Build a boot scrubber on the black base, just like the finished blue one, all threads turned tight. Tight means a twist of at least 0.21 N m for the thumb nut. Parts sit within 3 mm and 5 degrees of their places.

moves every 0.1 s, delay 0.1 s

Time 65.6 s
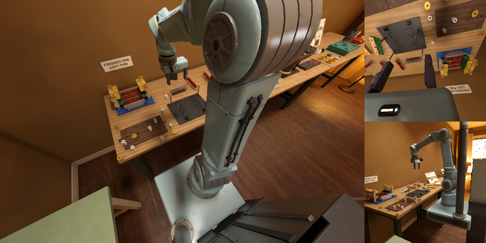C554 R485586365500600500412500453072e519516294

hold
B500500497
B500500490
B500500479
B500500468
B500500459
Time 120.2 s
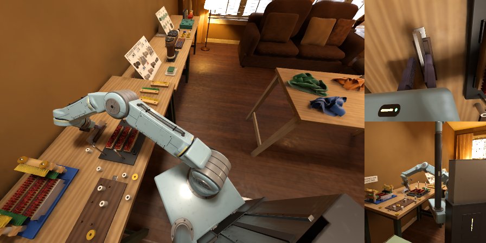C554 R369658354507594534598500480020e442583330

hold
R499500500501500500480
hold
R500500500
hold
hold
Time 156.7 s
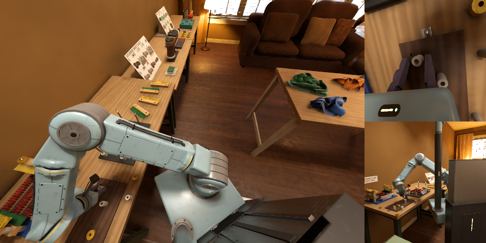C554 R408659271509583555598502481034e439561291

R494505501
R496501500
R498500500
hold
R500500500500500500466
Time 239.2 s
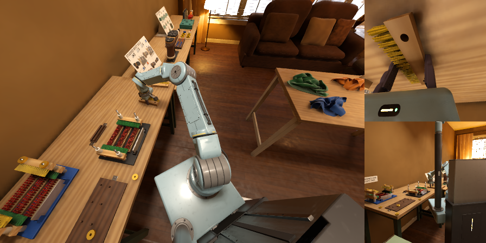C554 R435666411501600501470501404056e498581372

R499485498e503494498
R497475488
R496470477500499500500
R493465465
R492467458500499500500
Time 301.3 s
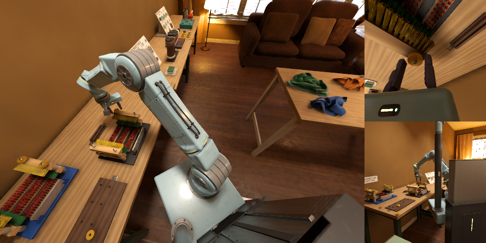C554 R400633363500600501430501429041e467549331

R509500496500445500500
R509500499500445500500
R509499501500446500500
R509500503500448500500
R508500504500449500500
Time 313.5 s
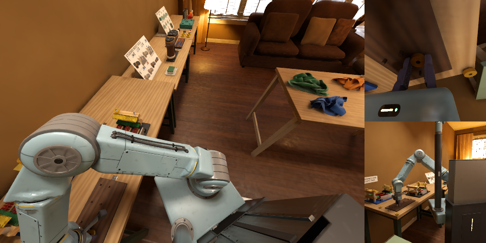C554 R411663229499600501590501457027e444554276

hold
hold
R500493500
R500486502500499500500
R502478512500496500500
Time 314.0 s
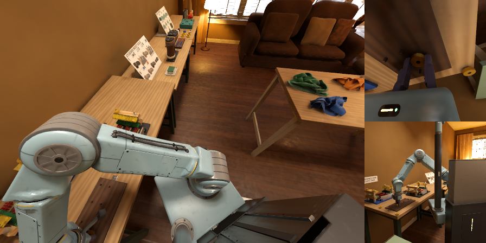C554 R411661230499600501590501457027e445553276

R505473524500491500500
R508473537500485500500
R509477546500481500500
R509480549500480500500
R510479550500480500500
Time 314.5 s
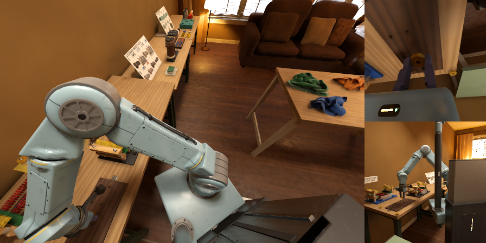C554 R415647248499600501598501481027e455543290

R510479550500480499500
R510480550500480499500e529488537
R510479550500479500500e532489535
R510479550500480500500
R510479550500479500500
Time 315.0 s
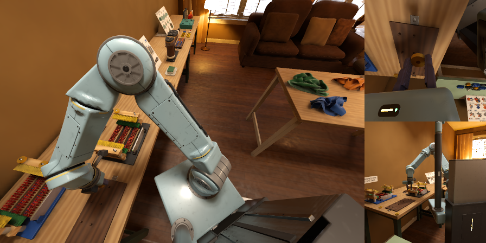C554 R420637272499600500599501516027e471535310

R510480550500479499500
R509481546501481499500
R508484540501484500500
R506489530500488500500
R503495519500493500500
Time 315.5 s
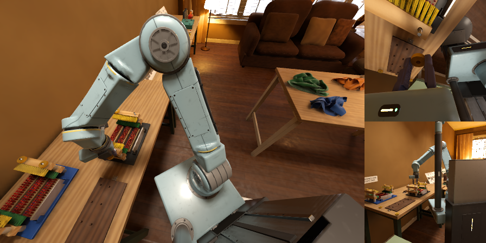C554 R425626300499600501586500552027e489531323

R501499508500496500500
hold
R500500500
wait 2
R499501502
R497502505500501500500
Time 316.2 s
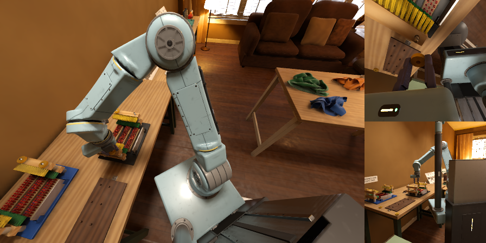C554 R426625303500600500583500556027e492531325

R494503509
R492505511500501500500
R493507509
R495508506
R498506502
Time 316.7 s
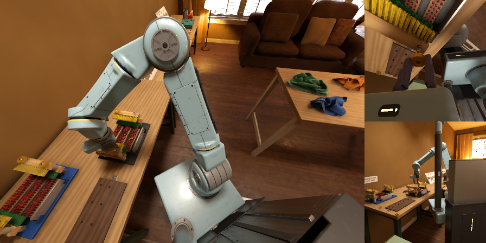C554 R423627307500600500584500555027e489533328

R500504500
R500503500
R500504500
R500505500
R500504500
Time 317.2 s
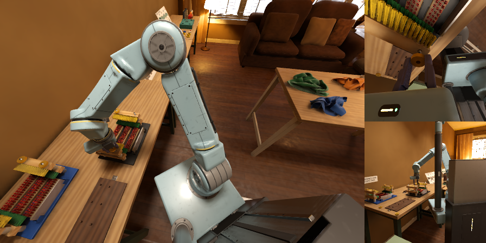C554 R423630308500600500584500555027e488535329

R500502500
hold
R500500500
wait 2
R500503500
R500506500500502500500
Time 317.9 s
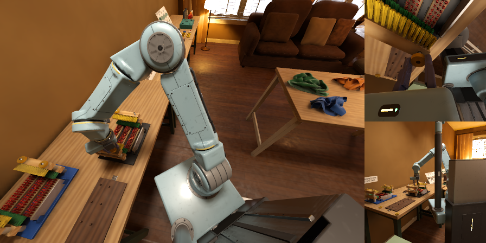C554 R422632308500600501584500555027e487535329

R501505499500512500500
R501504497500525500500
R501502495500537500500
R501501494500547500500
R500501494500551500500e496493483
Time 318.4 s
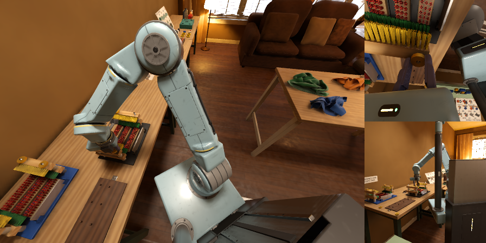C554 R423634307500600501599500513027e485534325

R499501494500553500500
R497501494500554500500
R496501495500554500500
R495501496500554500500
R495501497500554500500
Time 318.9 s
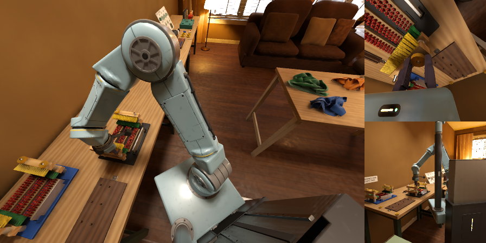C554 R422634304500600501563501422027e483530315

R494501498500555500500
R493501499500556500500
R494501500500556500500
R494501502500557500500
R494501503500557500500
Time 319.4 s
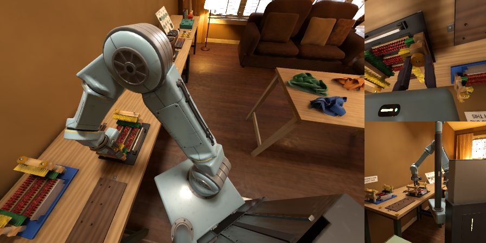C554 R419634303500600501463501407027e480529306

R495501504500557500500e495501491
R496501505500557500500
R498501506500557500500
R499501506500557500500
R500501506500556500500
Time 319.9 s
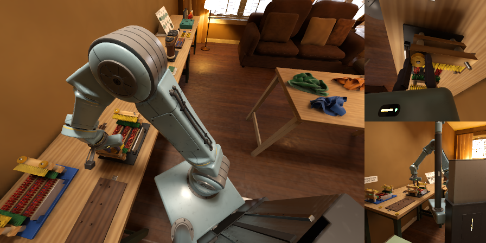C554 R416633306500600501400500490027e477528300

R502501506500556500500
R503501505500557500500
R504501504500556500500
R505501504500556500500
R506501502500557500500
